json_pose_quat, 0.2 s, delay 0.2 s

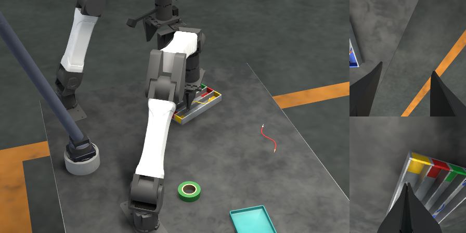R 374 34 49, 12 13 -99, -72 69 0, 2. L 393 308 134, 2 1 -100, -4 100 1, 75. Camera -349 -1251 1152, 37 70 -61, 88 -48 -2
{"right": {"position": [0.374, 0.034, 0.049], "rotation": [0.078, -0.391, 0.916, 0.035], "gripper": 0.002}, "left": {"position": [0.393, 0.308, 0.134], "rotation": [0.008, -0.019, 1.000, 0.007], "gripper": 0.075}}

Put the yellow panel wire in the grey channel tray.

{"right": {"position": [0.376, 0.038, 0.040], "rotation": [0.085, -0.389, 0.916, 0.037], "gripper": 0.000}, "left": {"position": [0.393, 0.307, 0.134]}}
